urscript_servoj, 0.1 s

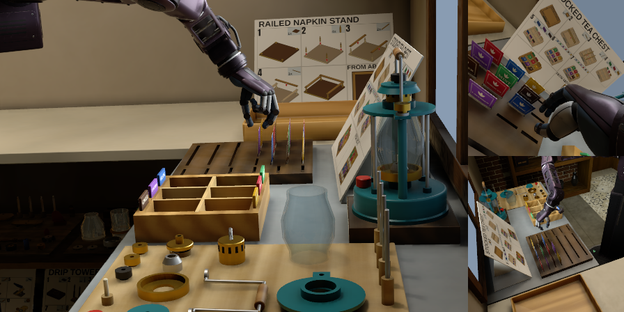R joints 85 67 -114 110 42 -68 101, 466 -339 937, -7 3 -100, 76 -65 -7, 18, tips 13 24 104, 20 55 105, 5 55 105, -8 34 56, -17 32 50. Torso joints 753. Base. Camera -390 -1686 1263, 49 84 -24, 85 -52 -6
servoj([1.4903, 1.1694, -1.9866, 1.9124, 0.7321, -1.1803, 1.7561])
rq_move(197)
set_thumb([0.013, 0.024, 0.104])
set_index([0.020, 0.055, 0.105])
set_middle([0.005, 0.055, 0.105])
set_ring([-0.008, 0.034, 0.056])
set_little([-0.017, 0.032, 0.050])
set_torso([0.753])
set_base([0.000, 0.000, 0.0000])

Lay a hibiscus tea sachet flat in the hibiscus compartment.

servoj([1.4965, 0.9989, -1.9798, 1.7828, 0.7724, -1.1672, 1.7675])
rq_move(196)
set_base([0.000, 0.000, 0.0001])
